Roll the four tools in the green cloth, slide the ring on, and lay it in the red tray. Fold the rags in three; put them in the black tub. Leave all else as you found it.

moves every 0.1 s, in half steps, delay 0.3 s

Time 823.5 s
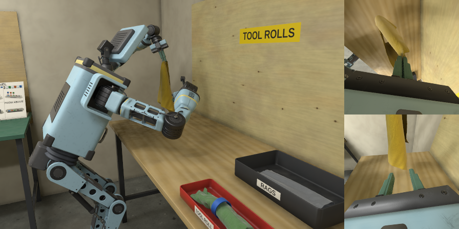C514 R503584663470540586590482540041e498591547 L485528709534592478593464492002e406522741

hold
hold
hold
hold
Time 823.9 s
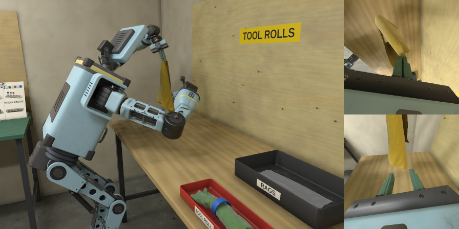C514 R503584663470540586590482540041e498591547 L485528709534591478593464492002e406522741

hold
hold
hold
hold
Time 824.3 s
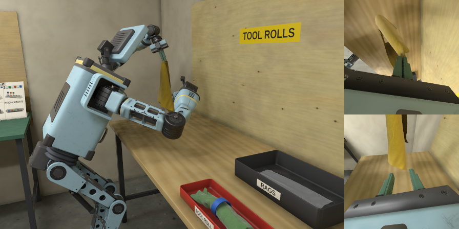C514 R503584663470540586590482540041e498591547 L485528709534591478593464492002e406522741

hold
hold
hold
hold
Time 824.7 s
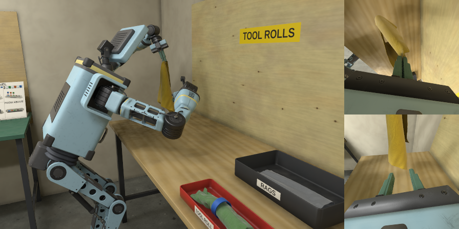C514 R503584663470540586590482540041e498591547 L485528709534591478593464492002e406522741

hold
hold
hold
hold
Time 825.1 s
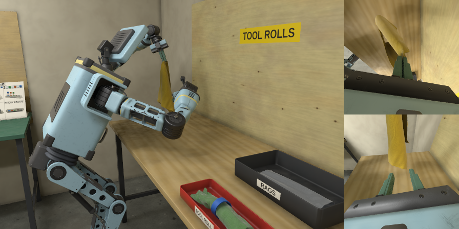C514 R503584663470540586590482540041e498591547 L485528709534591478593464492002e406522741

hold
hold
hold
hold
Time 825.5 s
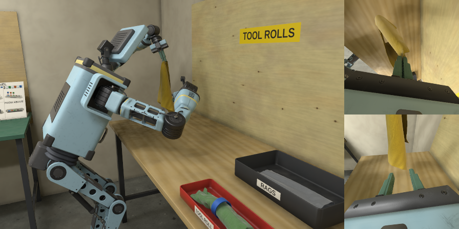C514 R503584663470540586590482540041e498591547 L485528709534591478593464492002e406522741

hold
hold
hold
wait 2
R500500502 L500500500500506498500
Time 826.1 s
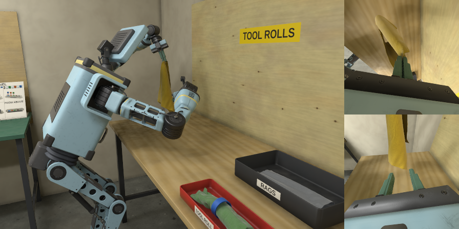C514 R503584663470540586590482540041e498591547 L485528709534591478593464492002e406522741

R499500506502500502500 L500500500505514497500
R500500512504500503500 L500500500507518495500
R501500516504500503500 L500500500507520495500
R502498521504498503500 L500500500509524494500
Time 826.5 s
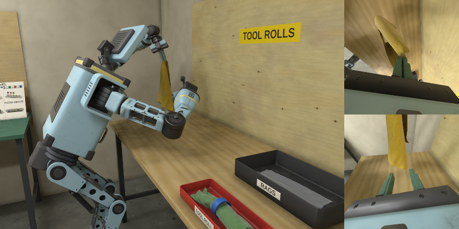C514 R503584663469539587590483540041e498592548 L485528709534591478592463487002e407522741

R503500525505498503500 L500500500509528494500e498498500
R503500527505500503500 L500500500511530494500
R503500527504500503500 L500500500512530492500
R503498527504500503500 L500500498512532492500
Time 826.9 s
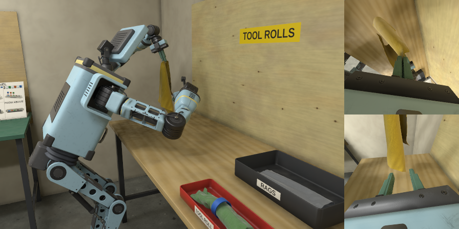C514 R503583668468536588590484540041e498593552 L485528709534591478586460468002e407523741

R502500529505500505497 L500500500512532492500
R503500527505498505500 L500500500512532492500
R503500525504498503500 L500500500512534492500
R502498521504500503500 L500500500512532492500
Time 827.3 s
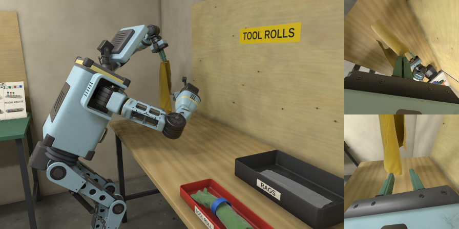C514 R504583674467532589591485540039e498595557 L485528709534591478573460445002e407523741

R503500517504500503500 L500500500512530492500
R501500513504500503500 L500500500512530492500
R500500508 L500500500509528494500
R499498504502500500500 L500500500509526494500
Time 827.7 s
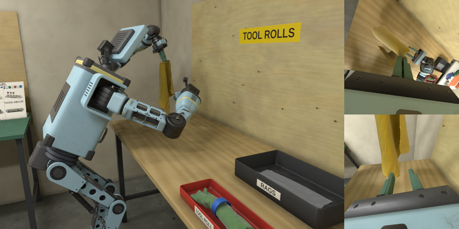C514 R504583679465528589590486540038e498596562 L485528709535591478553462424002e408525741

L500498500509524494500e496496499
R500500500 L500498500507520495500
L500498500507516497500
L500502500
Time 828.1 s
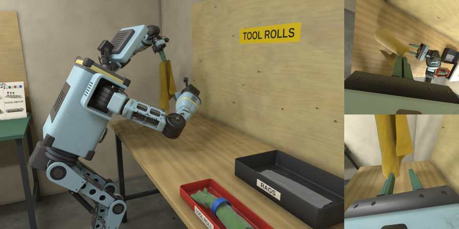C514 R504583680465527590591486540038e498597563 L485528709534591478537465414002e408525741

hold
hold
hold
hold
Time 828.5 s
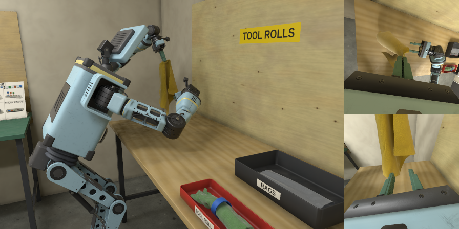C514 R504583680465527589591486540038e498597563 L485528709534592478530468410002e409525741

hold
hold
hold
hold
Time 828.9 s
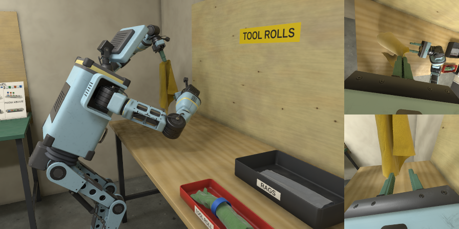C514 R504583680465527589591486540038e498597563 L485528709534592478531468410002e409525741

hold
hold
hold
hold
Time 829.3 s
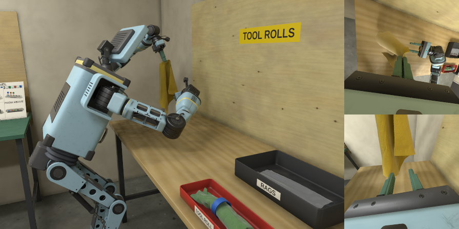C514 R504583680465527589591486540038e498597563 L485528709534592478531468411002e409525741

hold
hold
hold
hold
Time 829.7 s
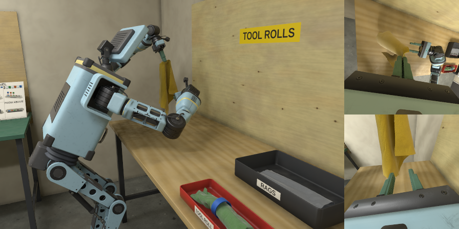C514 R504583680465527589591486540038e498597563 L485528709534592478531468411002e409525741

hold
hold
hold
hold
hold
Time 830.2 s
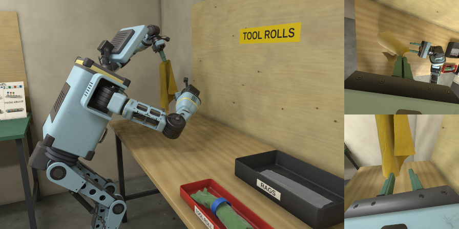C514 R504583680465527589591486540038e498597563 L485528709534592478531468411002e409525741

hold
hold
hold
hold
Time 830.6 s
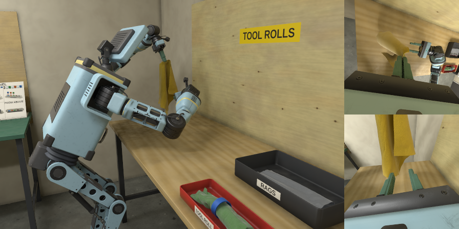C514 R504583680465527589591486540038e498597563 L485528709534592478531468411002e409525741

hold
hold
R500500502505500495500
R500500502510500490500e497506495
R497500504513498484500
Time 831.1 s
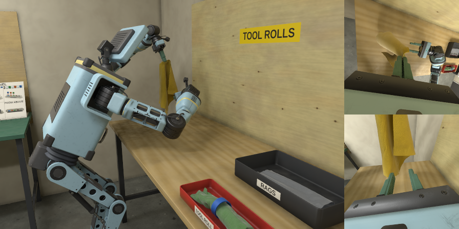C514 R504583680465527589591486540038e498597563 L485528709534592478531468411002e409525741

R497498504514498480500
R497500505515500479500
R496502507517500479500
R494500509519498477500
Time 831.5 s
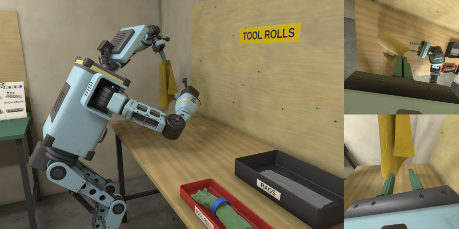C514 R504583680466523591588475539038e497599563 L485528709534592478531468411002e409525741

R494500509519498475500
R494500509519500475500
R494500509519500475500
R494500511517498475500
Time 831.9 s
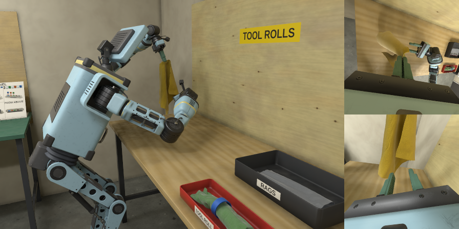C514 R503583682469517593582456536038e494604564 L485528709534592478531468411002e409525741

R494500511517500477500
R494500509517500477500e489518506
R492500509517500475500e489516506 L500500500500502498500
R492500511517500475500
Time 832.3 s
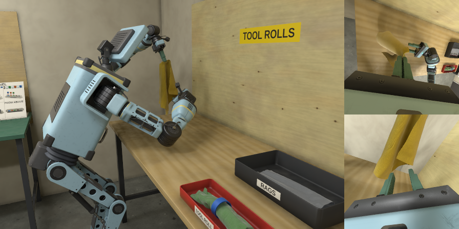C514 R502583684470510595572437529038e491609566 L485528709534592478531468411002e409525741

R491500512520500473500 L500500500500500500500
R491500512520502472500
R491500512520502472500
R491498514521500470500
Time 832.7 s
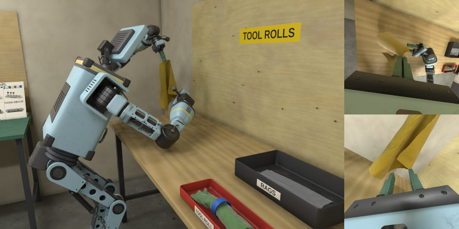C514 R500583687471501596556419518038e488613568 L485528709535591478530467410002e408525741

R489502516521500470500
R502502500500500498500
hold
hold
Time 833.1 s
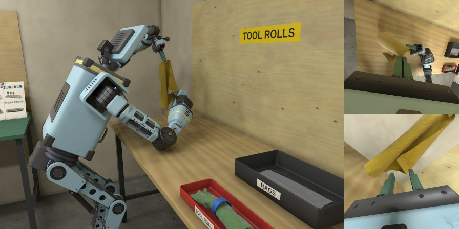C514 R499582688472497596546412510038e486615570 L485528709534591478530468410002e408525741

R500502502500500502500
hold
R500500500500500500500e505492495
Re513486488
Re517480485
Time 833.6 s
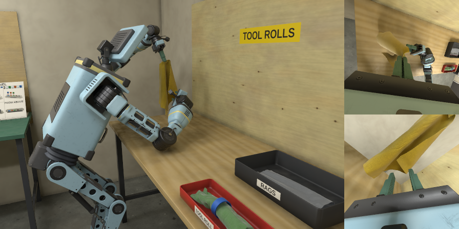C514 R499582688472497596545411510038e486615570 L485528709534591478530467410002e408525741

R500502500
hold
hold
hold
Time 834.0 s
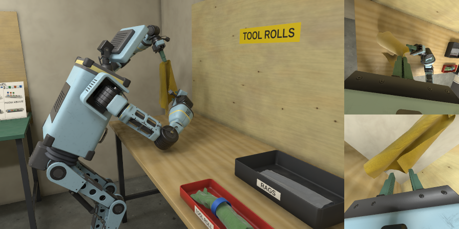C514 R499582688472497596545411510038e489612568 L485528709534591478530467410002e408525741

L500500500
hold
hold
hold
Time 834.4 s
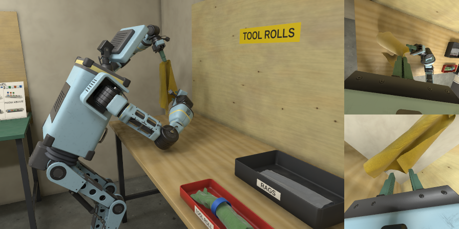C514 R499582688472497596545411510038e489612568 L485528709534591478530468410002e408525741

hold
Re508490493
Re520472482
R500498500e530458476
Re529454477
Re527454479
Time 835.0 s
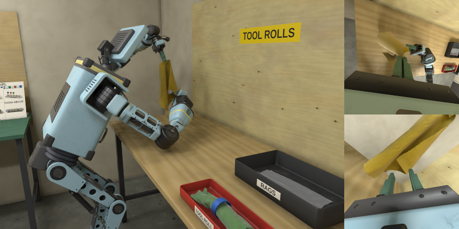C514 R499582688472497596545411510038e491610566 L485528709534591478530467410002e408525741

R500502500e524456483
Re521458486
R500500500e519460490
Re516460491
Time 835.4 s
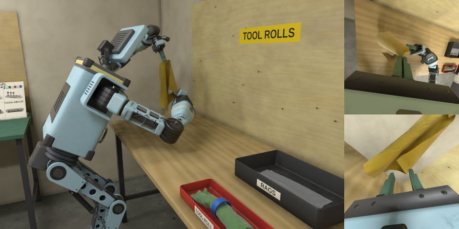C514 R499582688472497596545411510038e496600561 L485528709534591478530467410002e408525741

Re514462493
Re511468496
R500502500e511468496
Re511468498
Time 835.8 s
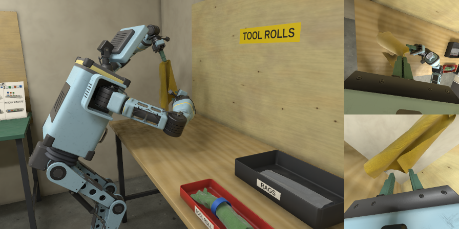C514 R499582688472496596545411510038e500591559 L485528709534591478530468410002e408525741

hold
hold
hold
hold
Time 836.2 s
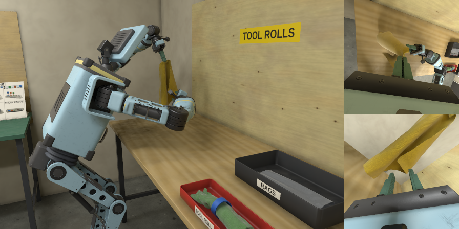C514 R499582688473496596545411510038e502586559 L485528709534591478530467410002e408525741

R492498511
R485496523e499506522
R476496538e499512536
R473496543e497512542
R475494540e496510538
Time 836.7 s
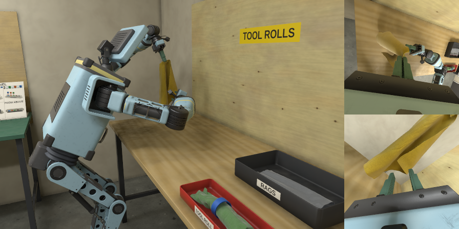C514 R497582691472496596545411510038e502586561 L485528709534591478530468410002e408525741

R482494529e496508530
R489498516
hold
hold
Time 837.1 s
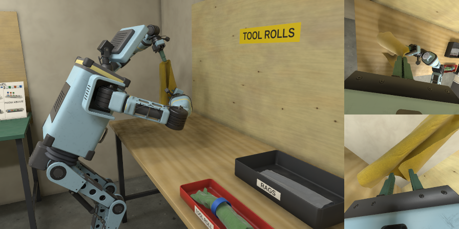C514 R493581698472497596545411510038e501589569 L485528709534591478530468410002e408525741

hold
hold
hold
hold
